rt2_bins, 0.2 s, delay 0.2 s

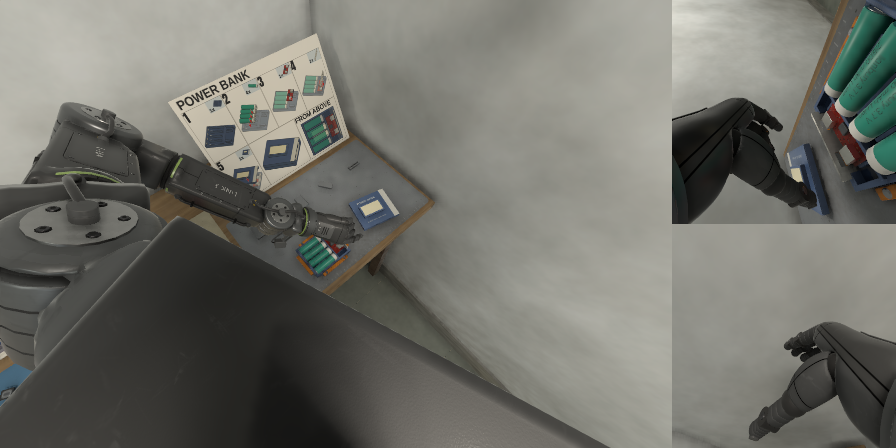R 496 -47 637, 57 77 -27, 77 -62 -13, 81, tips 13 -10 103, 18 89 104, 3 90 105, -11 90 102, -24 88 86. L 385 150 56, 71 -11 -69, 12 99 -3, 53, tips 13 5 104, 13 -84 105, 5 -36 62, -8 -34 55, -18 -33 50. Base. Head 28 63. Camera 109 30 666, 40 21 -89, 47 -88 0

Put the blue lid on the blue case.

0 128 128 128 128 128 128 0 128 128 128 128 128 128 128 128 128 128 128 128 128 128 128 146 122 129 128 132 173 88 128 128 128 128 128 128 128 128 128 128 128 128 128 128 128 128 128 128 128 128
